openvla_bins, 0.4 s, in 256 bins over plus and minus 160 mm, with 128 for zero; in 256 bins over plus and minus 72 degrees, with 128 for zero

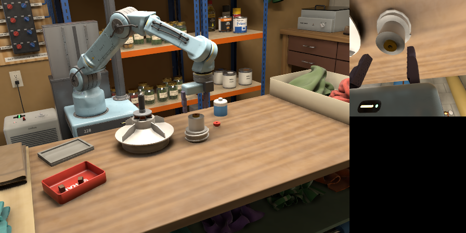R 106 -41 1178, 7 93 36, 91 -21 37, 72. Base. Camera 521, -6 -93 -37

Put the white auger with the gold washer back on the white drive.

128 137 131 128 128 128 255 128 128 128
